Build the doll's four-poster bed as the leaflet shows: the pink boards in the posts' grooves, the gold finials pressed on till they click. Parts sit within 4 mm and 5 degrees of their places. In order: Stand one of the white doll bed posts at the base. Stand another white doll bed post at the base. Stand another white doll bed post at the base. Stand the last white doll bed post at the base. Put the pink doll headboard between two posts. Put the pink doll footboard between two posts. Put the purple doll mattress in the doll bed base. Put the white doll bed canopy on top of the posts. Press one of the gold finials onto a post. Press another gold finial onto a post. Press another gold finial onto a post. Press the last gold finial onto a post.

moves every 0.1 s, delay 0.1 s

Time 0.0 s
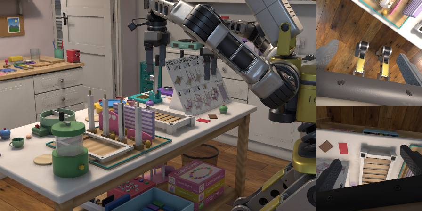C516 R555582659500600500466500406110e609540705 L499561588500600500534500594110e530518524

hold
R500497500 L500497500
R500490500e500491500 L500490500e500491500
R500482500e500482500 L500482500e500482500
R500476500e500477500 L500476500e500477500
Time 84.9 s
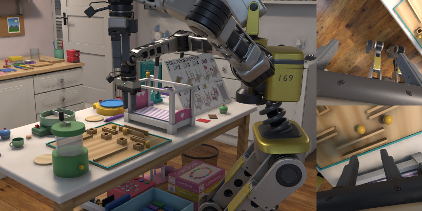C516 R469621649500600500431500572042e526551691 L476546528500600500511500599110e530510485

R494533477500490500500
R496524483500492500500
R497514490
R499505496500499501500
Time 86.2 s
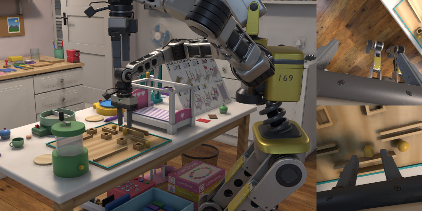C516 R465632645500600500423500564042e521557686 L476546528500600500511500599110e530510485

hold
R500502500
R500509499
R500516499
R500517499
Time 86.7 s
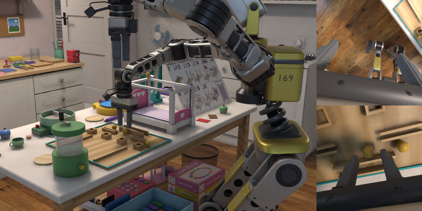C516 R465635645500600500423500564042e521559685 L476546528500600500511500599110e530510485

R500515500
R500508500500499500500
R500503500
hold
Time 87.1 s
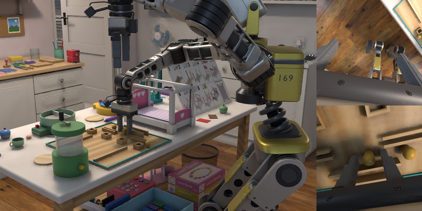C516 R465640645500600500422500563042e521561684 L476546528500600500511500599110e530510485

hold
R500500500500500500460
R501500500500500500460
R501500500500500500473
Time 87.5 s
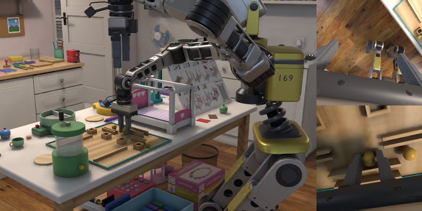C516 R465640644500600500422500563020e521561684 L476546528500600500511500599110e530510485

R500500500
R500498500
R500487500e501490503
R502474501e503483507
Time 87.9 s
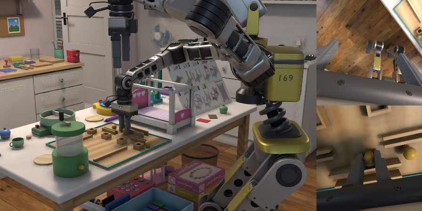C516 R465638644500600500422500563020e521560684 L476546528500600500511500599110e530510485

R510463502
R520459503
R529459504
R535462505
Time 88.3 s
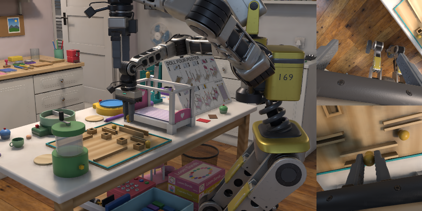C516 R473621646499600500422499563020e526551692 L476546528500600500511500599110e530510484

R537464505
R538464506
R538464506
R538464506
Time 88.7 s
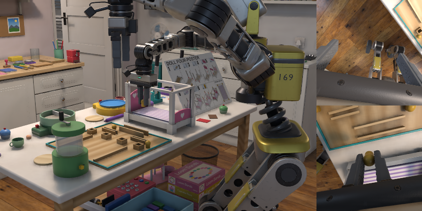C516 R489605648499600500422499563020e537544702 L476546528500600500511500599110e530510484

R538464505
R538465505e526486514
R539470506e527488513
R538478506
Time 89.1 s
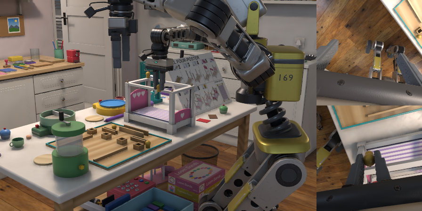C516 R505591651499600500422499563020e549539709 L476546528500600500511500599110e530511485

R530490504
R521502503
R511504501
hold
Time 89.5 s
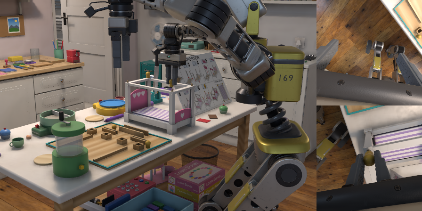C516 R515589652500600500422500563020e555539712 L476546528500600500511500599110e530510485

hold
hold
R500503501
R500506501
R500509500
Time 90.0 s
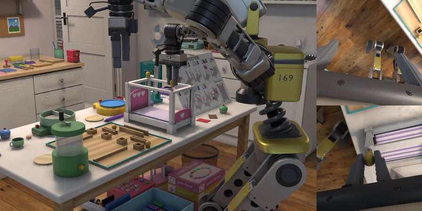C516 R515590652500600500422500563020e555540712 L476546528500600500511500599110e530510485

R499509500
R500509500
R500509500
R500508500
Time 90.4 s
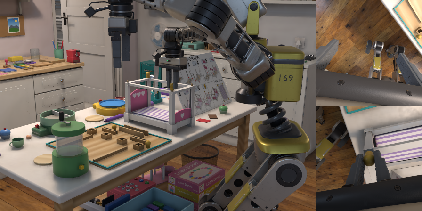C516 R515594652500600500422500563020e555541712 L476546528500600500511500599110e530510485

R500507500
R500507501
hold
R501504500
R501502500
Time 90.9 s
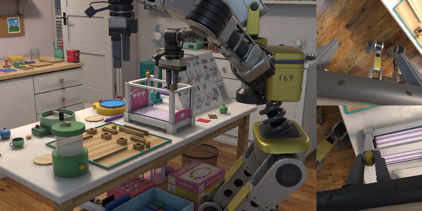C516 R515594652499600500422500563020e555541712 L476546528500600500511500599110e530510485

R500501500
hold
hold
R501501500500500500522
hold
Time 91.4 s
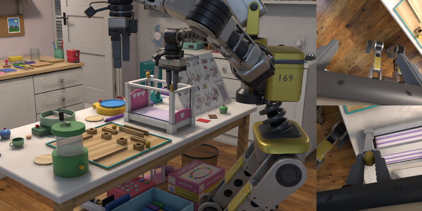C516 R515594652500600500422500563031e555541712 L476546528500600500511500599110e530510485

R500501500
hold
R500498500
R499487499500501500500
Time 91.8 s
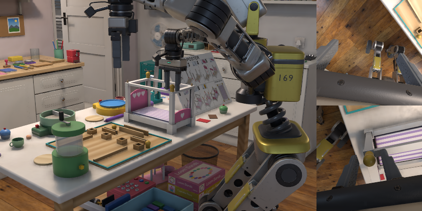C516 R515594652500600500422500563042e555541712 L476546528500600500511500599110e530510485

R497476496501503499500
R493479488502510498500
R488490479503517497500e469483481
R483506471503523495500
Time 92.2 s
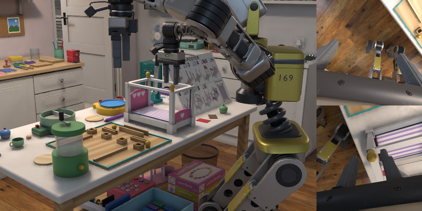C516 R512587647503600503432500573042e547536708 L476546528500600500511500599110e530510485

R481520466503527494500
R481533466502527493500
R482540467501526494500
R483542468501525494500
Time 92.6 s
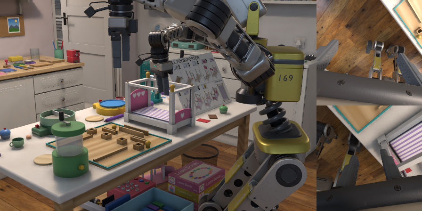C516 R503601631515599503470502595042e530538695 L476546528500600500511500599110e530510485

R483542468501524494500
R483543468501524494500
R483543468500524495500
R483541469500524495500
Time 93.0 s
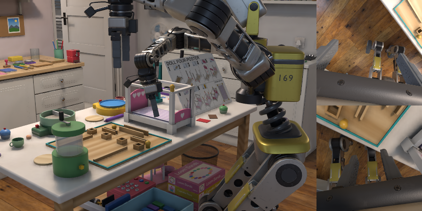C516 R497617619524597498501502600042e518548681 L476546528500600500511500599110e530510485

R484538471500522495500
R488530477500517496500
R492521485500512498500
R495511493
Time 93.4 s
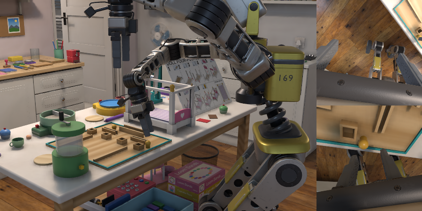C516 R492630609529595492527500596042e514557671 L476546528500600500511500599110e530510485

R498504498500502500500
hold
R500500500
R500501500
R500508500
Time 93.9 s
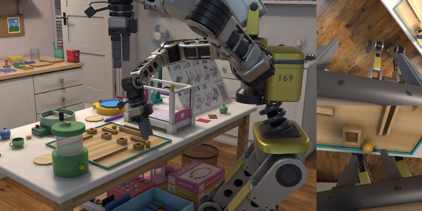C516 R491631608529595492529500596042e513557670 L476546528500600500511500599110e530510485

R500516500
R500518500
R500515499
R501508499
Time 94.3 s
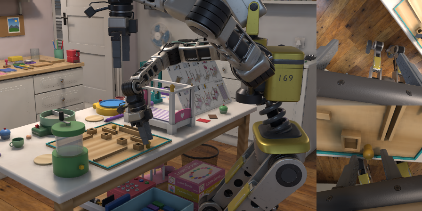C516 R491638608529595491529500596042e513561669 L476546528500600500511500599110e530510485

R500503500
R500500501500500501500
R500500500
hold
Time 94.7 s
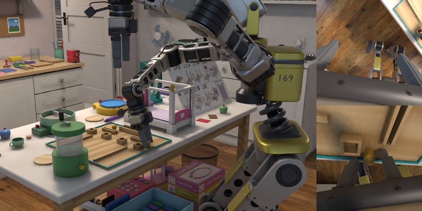C516 R492639608528596491529500596042e514561669 L476546528500600500511500599110e530510485

hold
hold
R500500500500500500460
R500500500500500500460
R500500500500500500479
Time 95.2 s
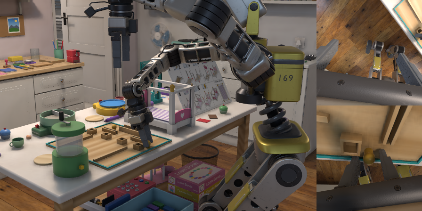C516 R491639608528596492529500596020e514561669 L476546528500600500511500599110e530510485

hold
R500493501
R500480501e499486503
R503467505
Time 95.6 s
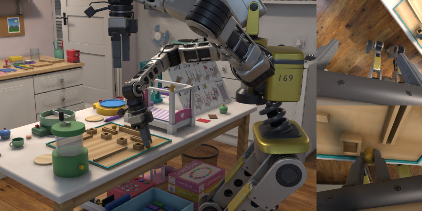C516 R491636608528596491529500596020e513559670 L476546528500600500511500599110e530510485

R509458513
R514455521
R518457526
R520460529
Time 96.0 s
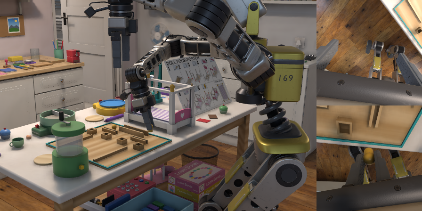C516 R496619615527596491529500596020e518548681 L476546528500600500511500599110e530510485

R520460530
R520460530
R520460530
R521461531
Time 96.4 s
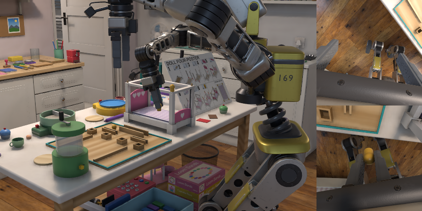C516 R505599629527596491529500596020e529540694 L476546528500600500511500599110e530510485

R521462532
R523467534
R525474538e539492525
R528484542
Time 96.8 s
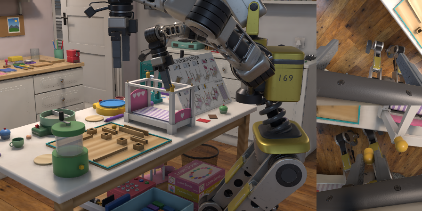C516 R514586642527596491529501596020e544536706 L476546528500600500511500599110e530510485

R529493544
R530499545
R530502546
R529503545
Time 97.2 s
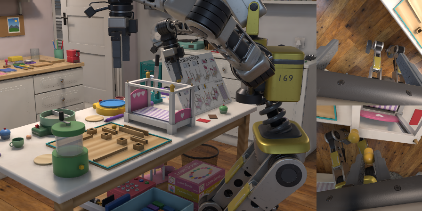C516 R526583661527596491529501596020e566541716 L476546528500600500511500599110e530510485

R528504543
R523507535
R516512523
R508511513
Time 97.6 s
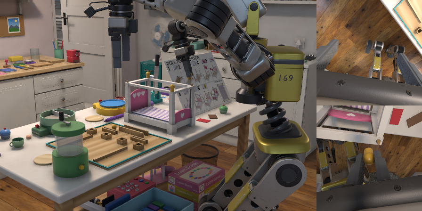C516 R537586677527596491529501596020e583548718 L476546528500600500511500599110e530510485

hold
R500501502
R500500500
hold
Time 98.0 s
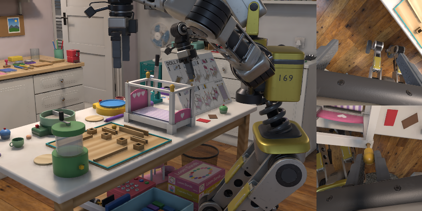C516 R538588679528596492529500596020e585548718 L476546528500600500511500599110e530510485

R500502500
R500504501
R500507501
R500508500
R500509500
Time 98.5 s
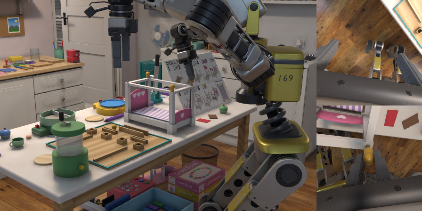C516 R538590679528596491529500596020e585549718 L476546528500600500511500599110e530510485

R500509500
R500509500
R500507500
R500507500
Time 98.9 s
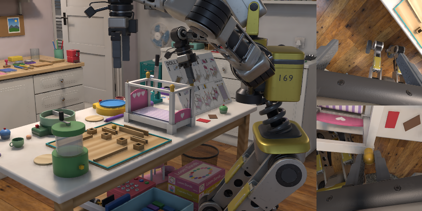C516 R538593679528596492529500596020e586549718 L476546528500600500511500599110e530510485

hold
R501506501
R501503501
R501501501
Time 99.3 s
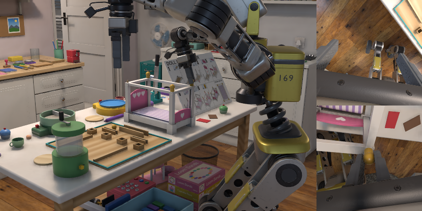C516 R538593679528596491529500596020e586549718 L476546528500600500511500599110e530511485

R500501500
hold
hold
hold
R500501500500500500522
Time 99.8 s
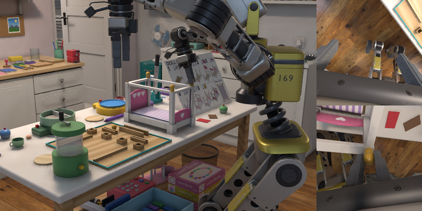C516 R538593679528596491529500596020e586549718 L476546528500600500511500599110e530510485

hold
hold
hold
R500493500
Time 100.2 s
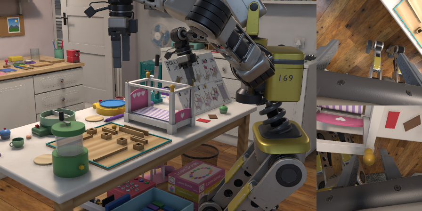C516 R538593679528596491529500596042e586549718 L476546528500600500511500599110e530510485

R498481500500499500500
R491477498500496500500
R481483495500492502500
R470492492500488503500
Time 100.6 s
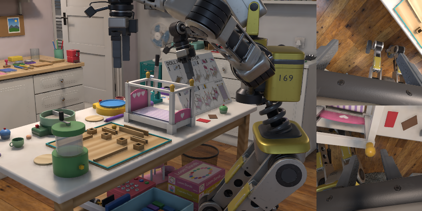C516 R534586678527596493523501597042e580547718 L476546528500600500511500599110e530510485

R461501491500485504500e463487496
R457507490499483504500e461486493
R456508489499483505500
R456508489500483505500
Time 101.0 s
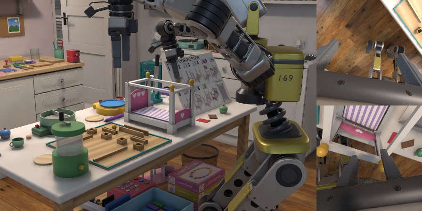C516 R516587674523597498499502600042e563541715 L476546528500600500511500599110e530510485

R455508489500482505500
R455508489499482505500
R455508489499483506500
R455509489500483506500
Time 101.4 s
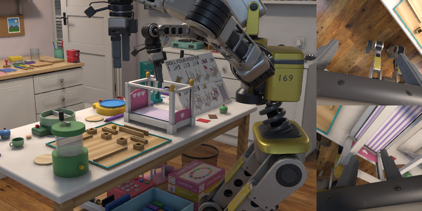C516 R497590669516599502473502596042e548540709 L476546528500600500511500599110e530510485

R455511489500482505500
R456518489499483505500e472501481
R460529490498484505500
R463537490498485504500
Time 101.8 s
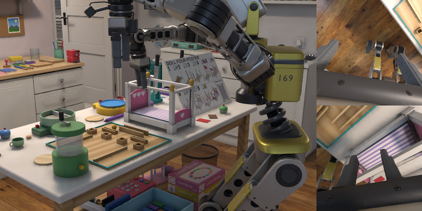C516 R479598664509600504450501587042e535541700 L476546528500600500511500599110e530510485

R466542491498487503500
R467543492498488503500
R468543492498487504500
R468542492498487504500
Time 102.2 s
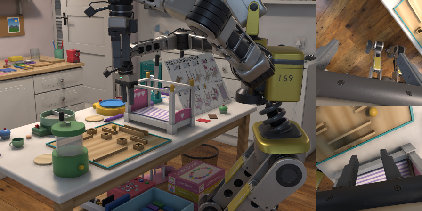C516 R464616660504600502434501575042e525550691 L476546528500600500511500599110e530510485

R470541492498488503500
R474535494498490503500
R481525496499493503500
R489515498500496502500
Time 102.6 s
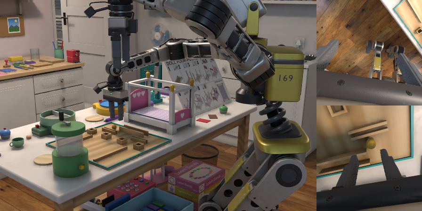C516 R453631656501600500423500564042e519558681 L476546528500600500511500599110e530510485

R495506499500498501500
R499502500
hold
hold
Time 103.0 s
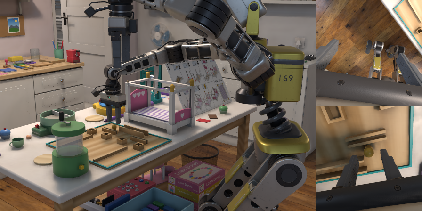C516 R453632656500600500423500563042e518559680 L476546528500600500511500599110e530510485

R500509500
R500517500
R500518499
R500514500
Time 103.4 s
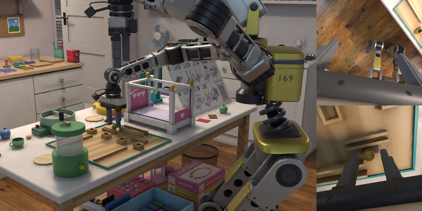C516 R453638656500600500423500563042e518562678 L476546528500600500511500599110e530510485

R500509500
hold
hold
hold
R500500500500500500460
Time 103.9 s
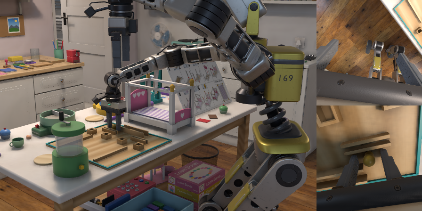C516 R453640656500600500423500563042e518563678 L476546528500600500511500599110e530510485

R500500500500500500460
R500500500500500500467
hold
R500492500
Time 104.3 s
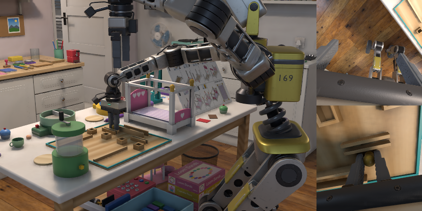C516 R453640656500600500423500563020e518563678 L476546528500600500511500599110e530510485

R500479501
R502466506
R505457514
R508453522
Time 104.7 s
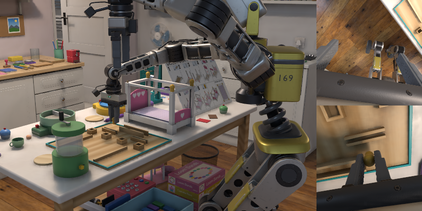C516 R454624660500600500423499563020e520557683 L476546528500600500511500599110e530510485

R510454528
R510457531
R510458532
R511458532
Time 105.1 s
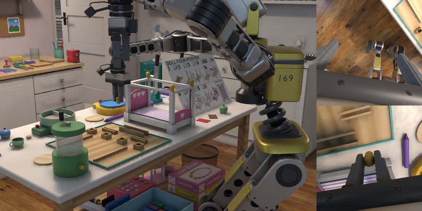C516 R458608672500600500423500563020e527548693 L476546528500600500511500599110e530510485

R511457533e517480515
R511460534e514481512
R512465535
R511478532
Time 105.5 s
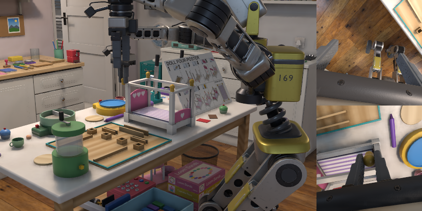C516 R462590686500600500422500563020e533540699 L476546528500600500511500599110e530510485

R508494525
R504503515
R502503507
hold
